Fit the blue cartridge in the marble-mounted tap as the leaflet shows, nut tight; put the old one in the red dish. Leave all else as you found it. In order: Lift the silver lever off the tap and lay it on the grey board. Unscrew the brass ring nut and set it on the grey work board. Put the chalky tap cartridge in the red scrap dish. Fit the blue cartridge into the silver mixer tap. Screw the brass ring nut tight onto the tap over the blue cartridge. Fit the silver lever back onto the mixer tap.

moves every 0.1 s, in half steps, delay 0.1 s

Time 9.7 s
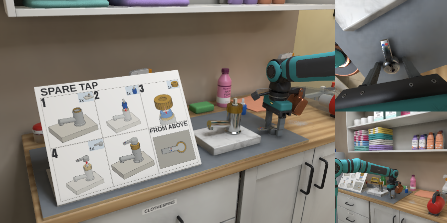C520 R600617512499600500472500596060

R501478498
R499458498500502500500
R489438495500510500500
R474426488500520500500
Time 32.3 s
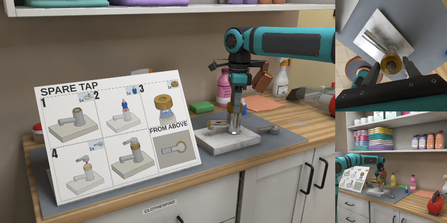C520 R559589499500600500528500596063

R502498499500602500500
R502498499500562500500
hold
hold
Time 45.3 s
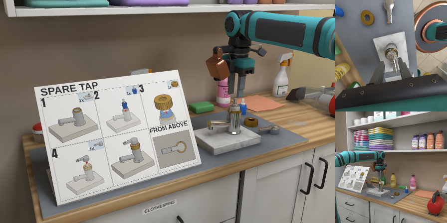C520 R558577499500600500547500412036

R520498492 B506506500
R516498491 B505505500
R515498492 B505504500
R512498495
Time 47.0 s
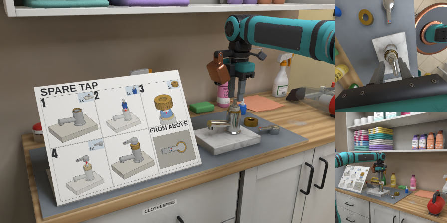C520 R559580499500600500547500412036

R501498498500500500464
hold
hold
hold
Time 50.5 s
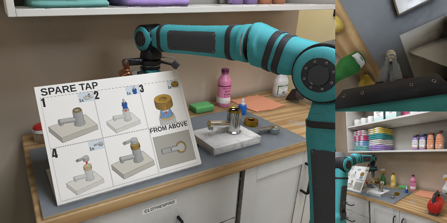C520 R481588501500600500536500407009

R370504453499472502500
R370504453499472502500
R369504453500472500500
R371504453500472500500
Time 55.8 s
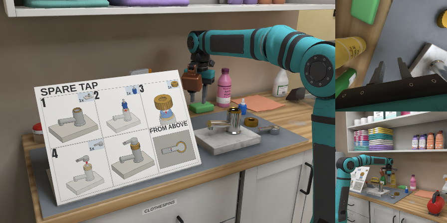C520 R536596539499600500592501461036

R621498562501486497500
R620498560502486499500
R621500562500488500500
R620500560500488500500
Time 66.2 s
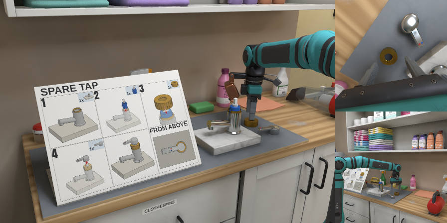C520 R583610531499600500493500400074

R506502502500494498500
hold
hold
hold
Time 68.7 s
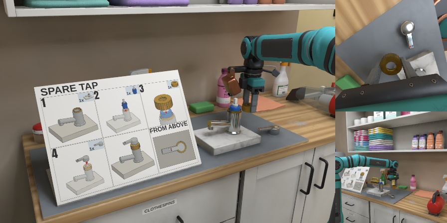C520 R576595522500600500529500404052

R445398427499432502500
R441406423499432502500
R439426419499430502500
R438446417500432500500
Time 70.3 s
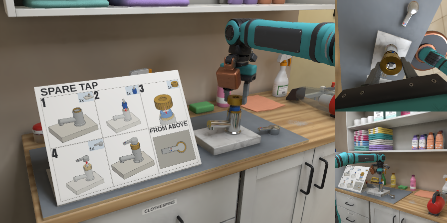C520 R559585499500600500585500447052

R501528497
R501520497
R502512499
hold
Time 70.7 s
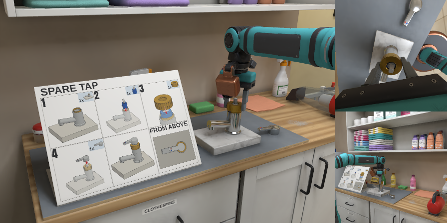C520 R559589499500600500585500447052

hold
R501502497500536500500
R501502497500576500500
R501502497500614500500
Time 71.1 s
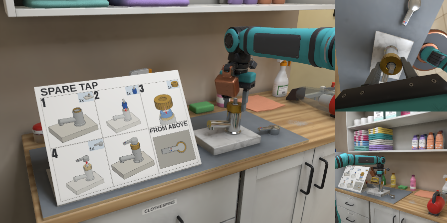C520 R559589499500600500574500433052

R500502497500630500500
R501502498500638500500
R501502498500640500500
R501502498500642500500
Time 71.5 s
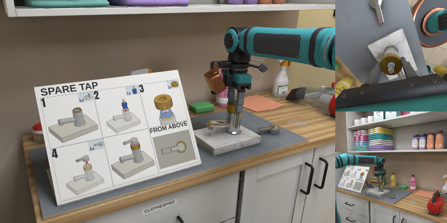C520 R559590499500600500506500400052

R500502498500642500500
R500502498500642500500
R499502498500640500500
R501502497500640500500
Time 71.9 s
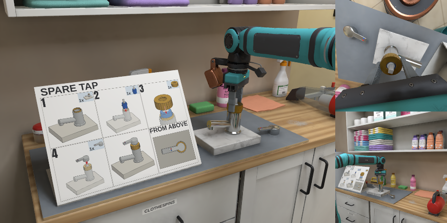C520 R559590499500600500430500428052

R501502499500642500500
R501502498500642500500
R501502498500642500500
R500502498500642500500
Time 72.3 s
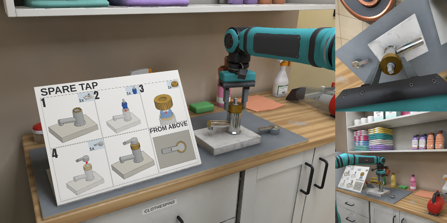C520 R559590499500600500400500503052

R500502498500642500500
R500502498500642500500
R501502497500642500500
R502502499500642500500
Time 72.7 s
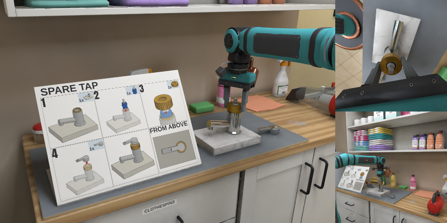C520 R559590499500600500435500576052

R501502498500642500500
R501502498500640500500
R501502498500640500500
R500502498500632500500
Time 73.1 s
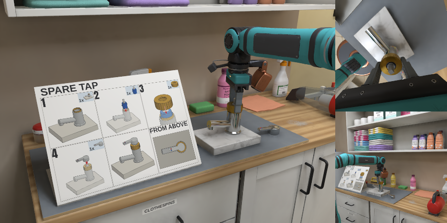C520 R559590499500600500512500599052

R500502498500618500500
R501502497500580500500
hold
hold
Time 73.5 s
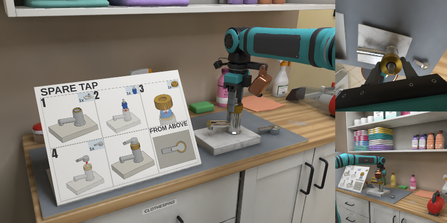C520 R559590499500600500561500579052

hold
hold
R500502497500500500511
hold
hold
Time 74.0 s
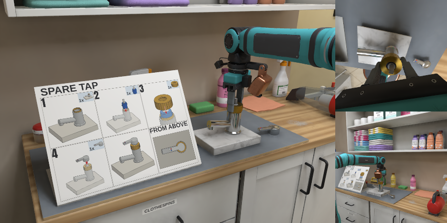C520 R559590499500600500562500579063

hold
R502498499500486500500
R502498499500458500500
R502498499500422500500
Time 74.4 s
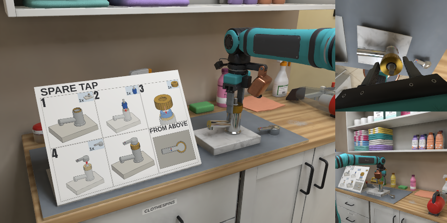C520 R559590499500600500559500581063

R502496499500392500500
R499496498500374500500
R499496498500368500500
R500498498502366500500
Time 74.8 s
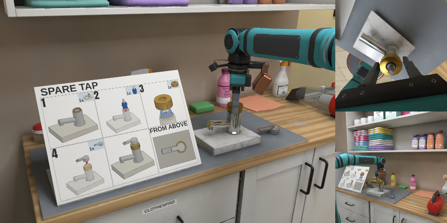C520 R559590499500600499500501600063

R502498498502364500500
R501498498502364501500
R501498498500364500500
R501498498500364500500
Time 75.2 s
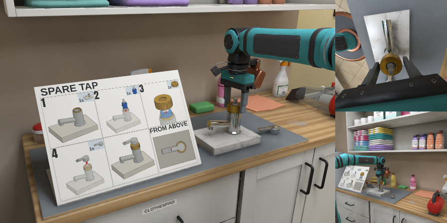C520 R559590499500600500428500570063

R502496499500364500500
R501496497501364502500
R499496498501364502500
R500498498500364500500
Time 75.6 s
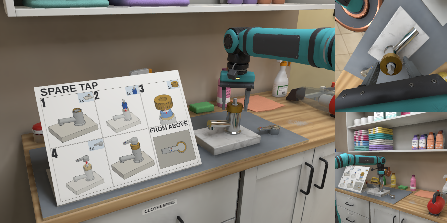C520 R559590499500600500400500496063

R500498498500364500500
R501498498500364500500
R501498498500364500500
R501498499500364500500
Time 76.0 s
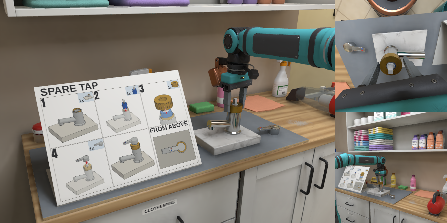C520 R558590499500600500433500425063

R502498499500364500500
R501496497500364500500
R502496498500366500500
R500496498500366500500
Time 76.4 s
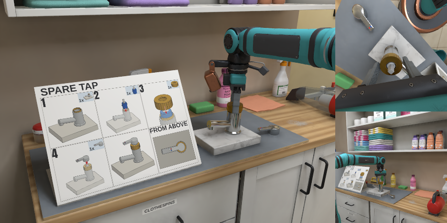C520 R559590499500600500508500400063

R500498498500364500500
R501498498500372500500
R501498498500388500500
R501498499500418500500
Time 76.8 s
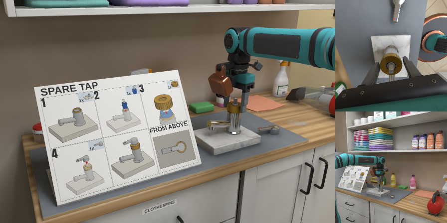C520 R559590499500600501576500435063

R502498499500452500500
hold
hold
hold
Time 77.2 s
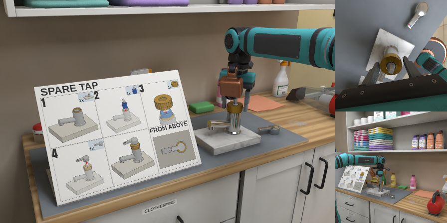C520 R559590499500600500591500459063

hold
R499498498500502500460
R499498498500502500460
R499498498500500500460
R499498498500500500490
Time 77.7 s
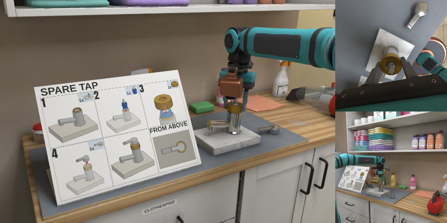C520 R559590499500600500591500459052

R499498498500516500490
R499498498500544500490
R501498497500578500500
R501498497500608500500
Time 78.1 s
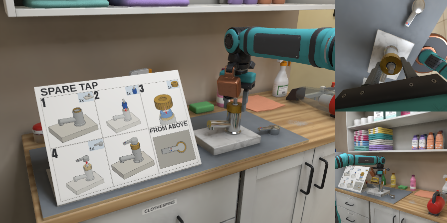C520 R559590499500600500581500441052

R502498499500626500500
R501500499500634500500
R501500498500634500500
R501500498500636500500
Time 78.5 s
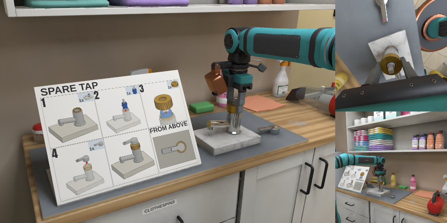C520 R559590499500600500518500402052

R500500498500636500500
R500500498500636500500
R500500498500636500500
R499500498500636500500
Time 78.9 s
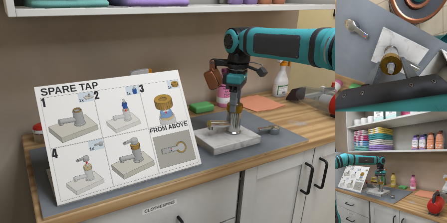C520 R559590499500600500441500419052

R500500497500636500500
R500500497500636500500
R501500498500636500500
R501500498500636500500
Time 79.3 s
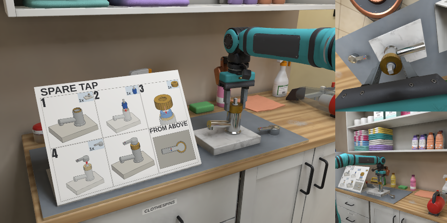C520 R559590499500600500401500486052

R500500498500636500500
R500500498500636500500
R499500498500636500500
R499500498500636500500
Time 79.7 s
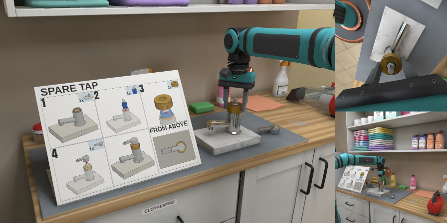C520 R559590499500600500422500562052

R500500497500636500500
R500500497500636500500
R499500497500636500500
R501500498500636500500
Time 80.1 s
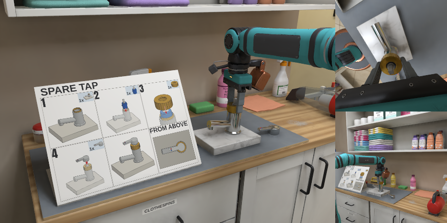C520 R559590499500600500490500600052

R500500498500628500500
R500500498500612500500
R499500498500582500500
R499500498500546500500
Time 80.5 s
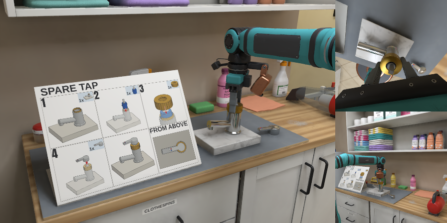C520 R559590499500600500555500583052

hold
R499500498500504500500
hold
hold
R499500498500500500511
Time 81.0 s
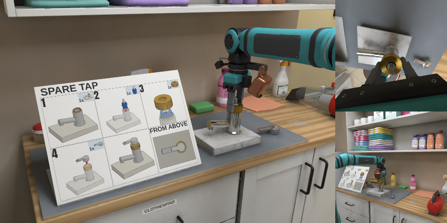C520 R559590499500600500562500578052

hold
R502498499
hold
R503496498500484500500
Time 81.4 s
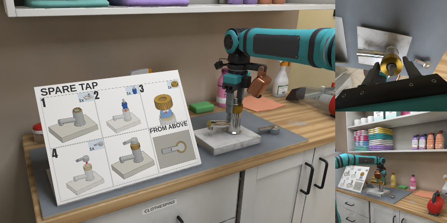C520 R558590499500600500562500578063

R500498497500456500500
R500498497500422500500
R499498498500392500500
R501498497502374499500
